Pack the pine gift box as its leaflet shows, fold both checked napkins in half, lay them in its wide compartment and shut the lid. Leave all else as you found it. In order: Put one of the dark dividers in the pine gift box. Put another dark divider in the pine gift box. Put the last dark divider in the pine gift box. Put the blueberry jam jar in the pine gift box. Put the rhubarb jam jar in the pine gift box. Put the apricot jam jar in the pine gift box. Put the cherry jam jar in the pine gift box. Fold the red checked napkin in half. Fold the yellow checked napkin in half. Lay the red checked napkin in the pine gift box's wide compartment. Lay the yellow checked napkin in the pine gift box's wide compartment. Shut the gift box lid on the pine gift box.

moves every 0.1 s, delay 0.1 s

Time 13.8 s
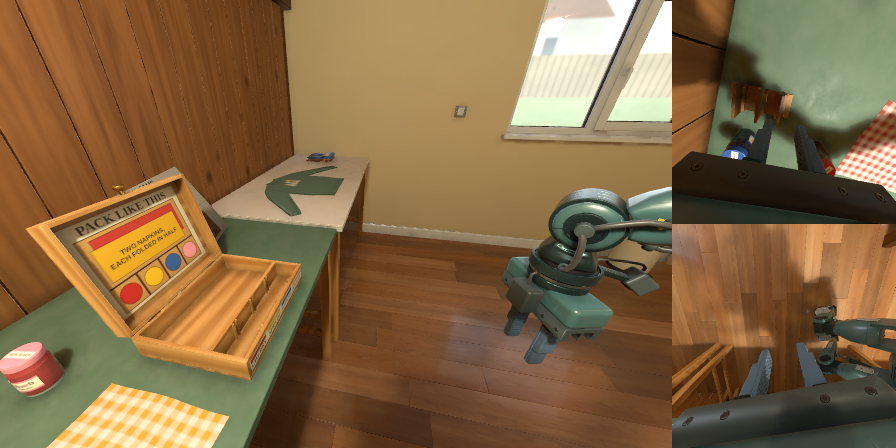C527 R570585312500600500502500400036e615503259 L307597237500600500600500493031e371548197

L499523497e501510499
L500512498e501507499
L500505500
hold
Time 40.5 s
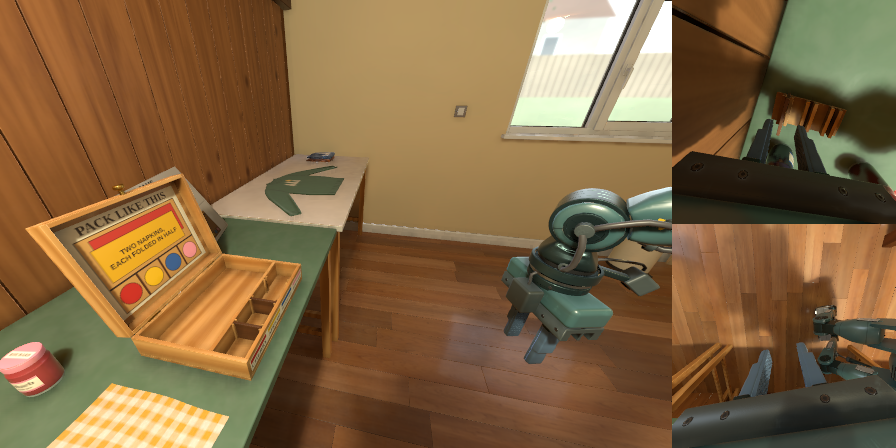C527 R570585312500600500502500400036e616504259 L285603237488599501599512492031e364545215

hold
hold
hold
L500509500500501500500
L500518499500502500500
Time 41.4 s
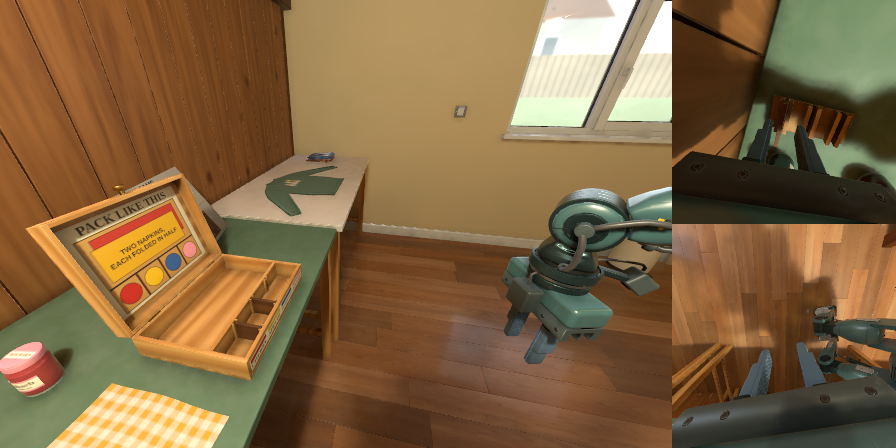C527 R570585312500600500502500400036e616503259 L285614237488599501599512489031e364548218

L499510500
hold
hold
L500499500500500500469
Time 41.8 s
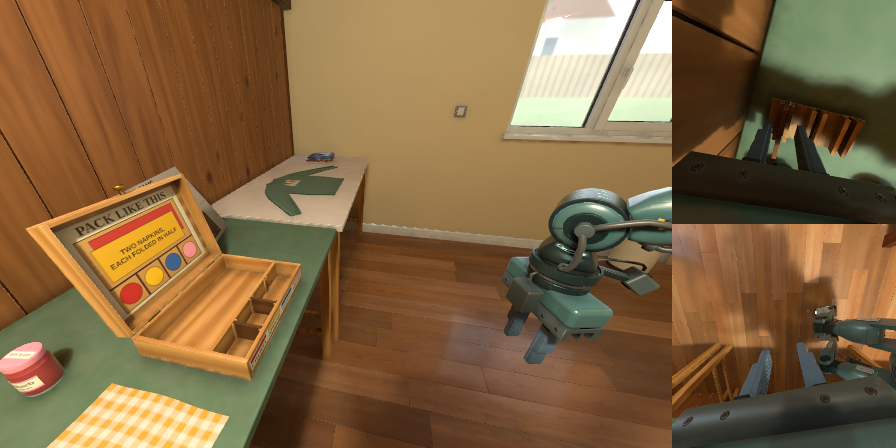C527 R570585312500600500502500400036e616503259 L285617237488599501599512490031e363548219

L500500500
hold
hold
hold
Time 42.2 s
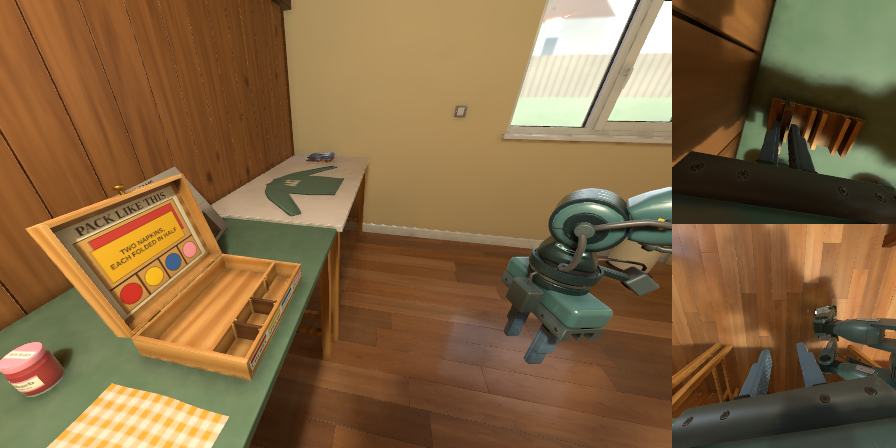C527 R570585312500600500502500400036e616503259 L285617237488599501599512490006e363548219

hold
hold
hold
L503489501
L508478503500502500500e504495478
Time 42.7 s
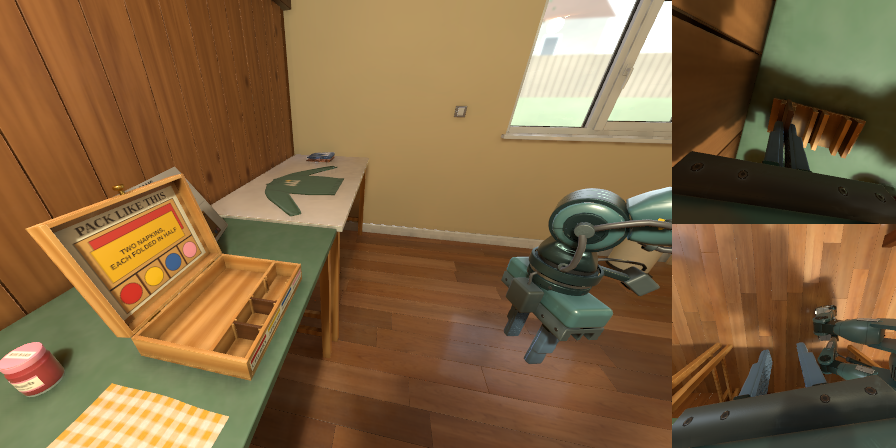C527 R570585312500600500502500400036e616503259 L285616237488599501599512490005e364548218

L519476507500505499500
L530481513500507499500
L538485517499509500500
L545489521499512500500
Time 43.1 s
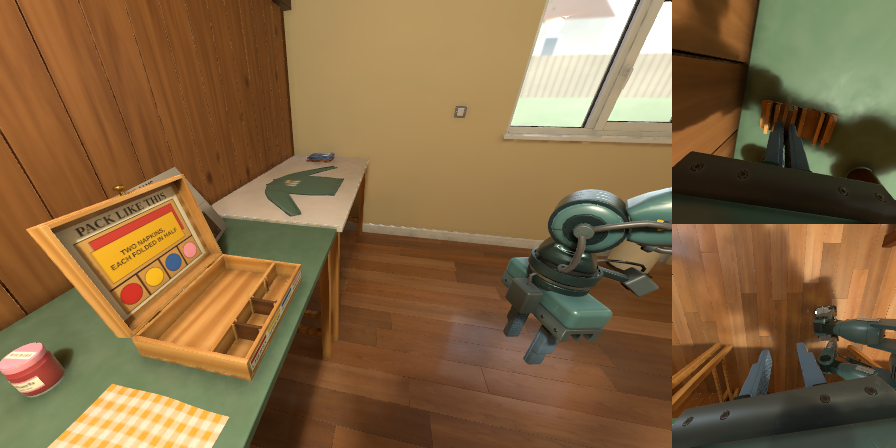C527 R570586312500600500502500400036e616504259 L294608241488599502598512482005e366546207

L550494523499514499500e513495472
L553497525499514498500e511499478
L553497525499514498500e509498484
L552498526499514498500e507498488
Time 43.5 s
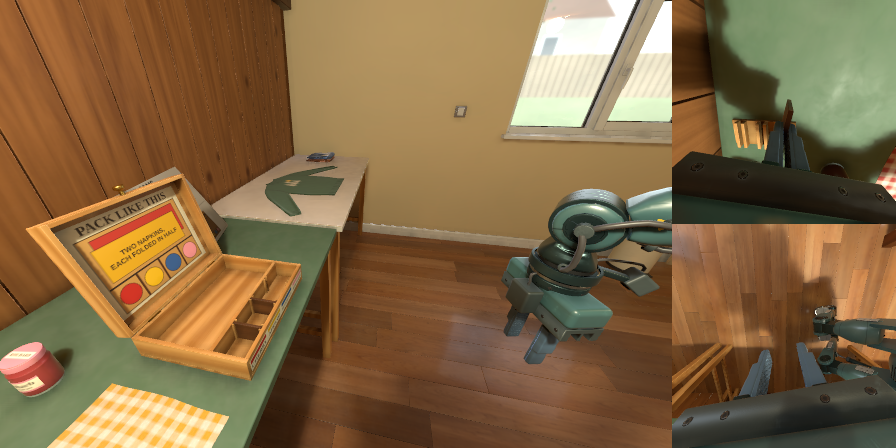C527 R570585312500600500502500400036e615504259 L314605250488599502593512464005e372543195

L552498526499514498500
L552498526499514498500
L552498526499514498500
L551497527499514499500e498501503
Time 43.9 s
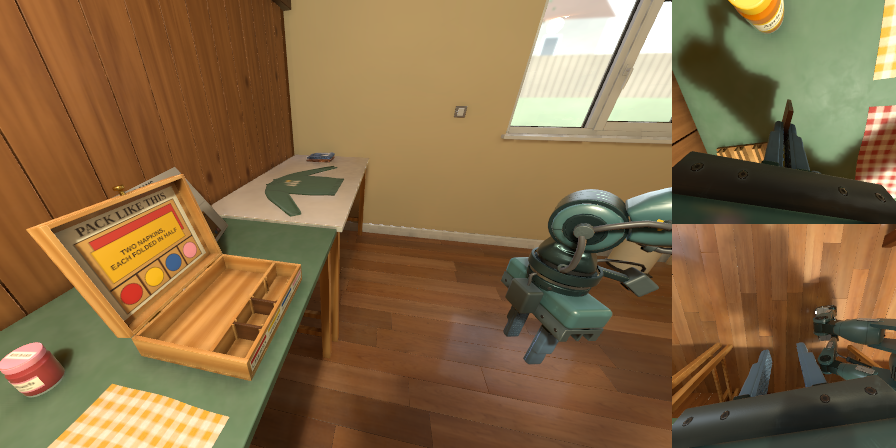C527 R570586312500600500502500400036e615504259 L338604261490599502582510444005e374541191

L551496527499514499500e495502509
L550496527499514499500e493502512
L550495527499514499500e491501516
L550494527499514499500e489502521
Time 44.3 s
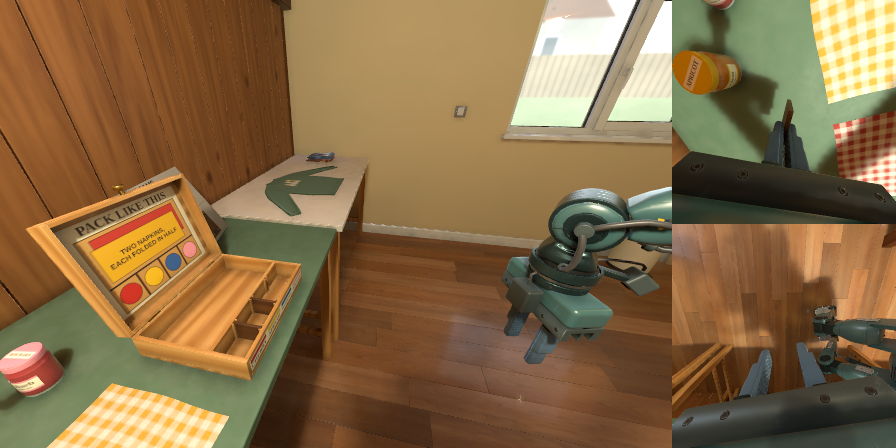C527 R570585312500600500502500400036e615503259 L359601272490600503569509428005e371541195

L549494527498514499500e487501525
L549494527499514500500e486504531
L549495527499514500500
L549494527499514500500
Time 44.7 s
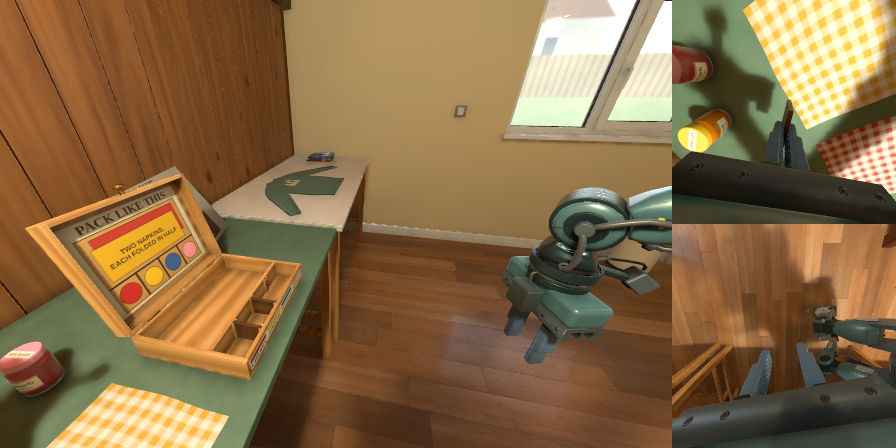C527 R570585313500600500502500400036e615504259 L380599283491600503553508416005e366543208

L549494526498514500500
L549494526498514500500
L549494526499515500500
L550494526499515500500
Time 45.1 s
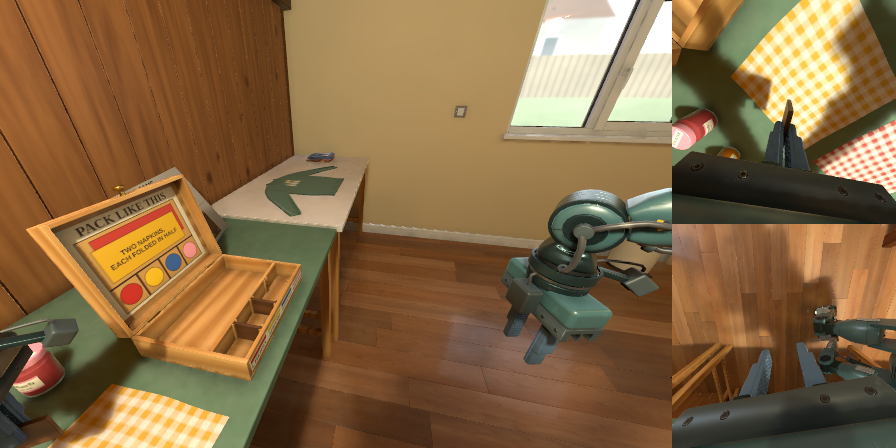C527 R570586312500600500502500400036e615504259 L401597294491600502535506406005e362544230

L550494526499515500500
L550495526499515500500
L550495526499515500500
L550495525499515500500e521500562
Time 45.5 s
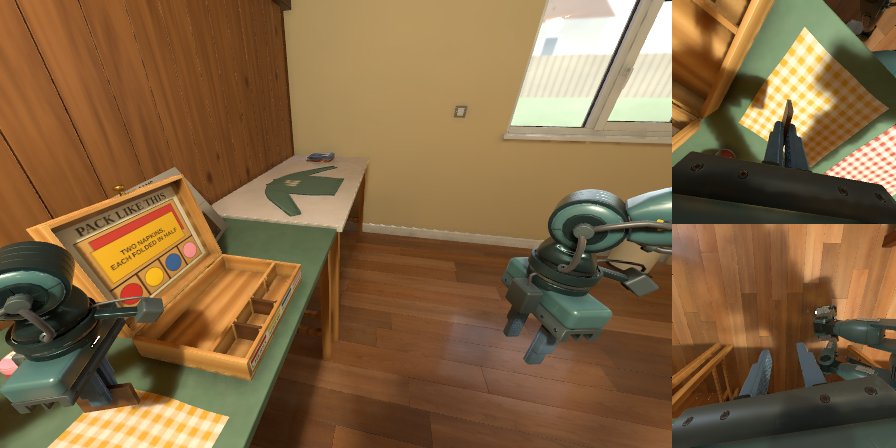C527 R570586312500600500502500400036e616504259 L422594304491600503514504401005e367547257

L550495525499515501500
L550495525500515501500
L551495524500515500500
L551495524500515500500
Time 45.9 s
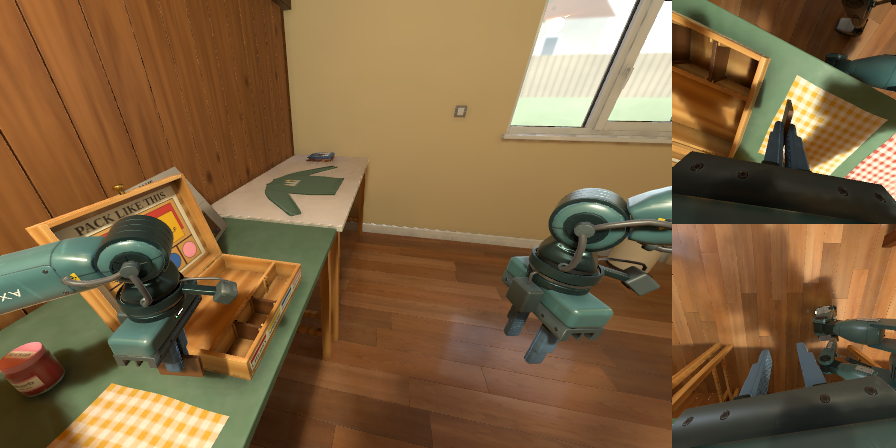C527 R570585312500600500502500400036e615503259 L443592314490599504492503400005e380546281

L551495524500515501500
L551495524500515501500
L551495523499515501500e546492534
L551495522499515500500e545482528
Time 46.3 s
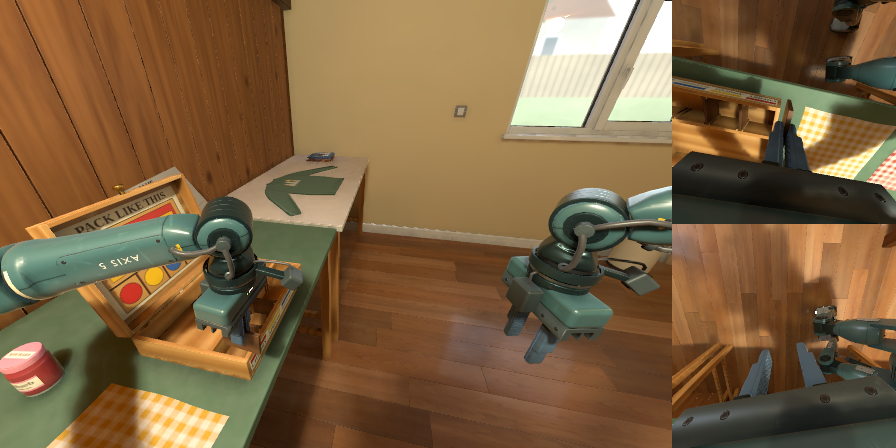C527 R570585312500600500502500400036e615503259 L464590323489599504471501404005e399544297

L551495523500515500500e547480524
L551494523501515501500e550487521
L551494523500515501500
L548495522500514500500
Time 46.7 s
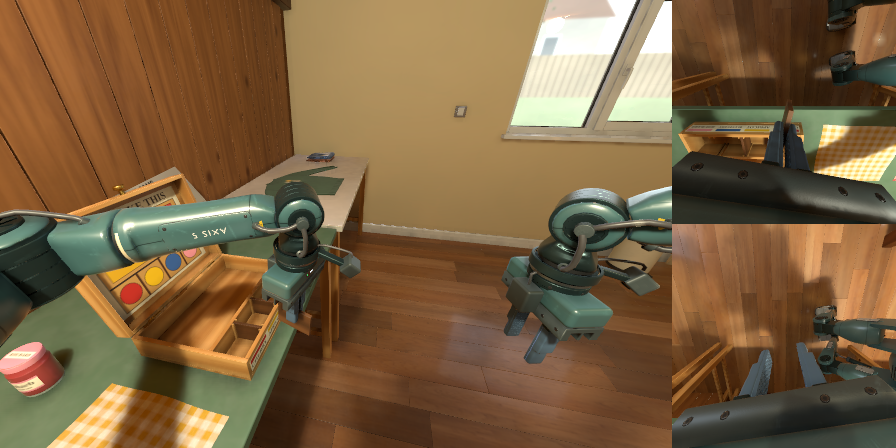C527 R570585312500600500502500400036e615503259 L486588332489599506451500413005e420539306

L546495521500513500500
L544495520501513500500
L539496518501512500500
L532497516501510499500
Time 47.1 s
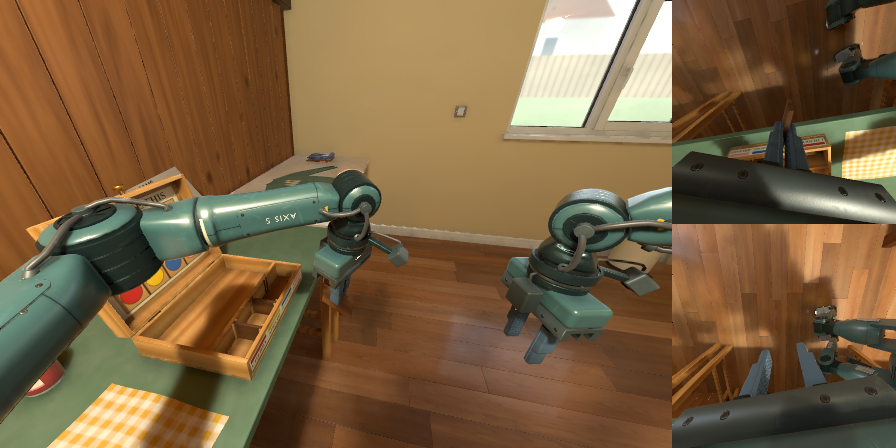C527 R570585312500600500502500400036e615503259 L504586340489599508436499423005e439537309

L523498511501507499500
L511499505
L503499502500501500500
hold
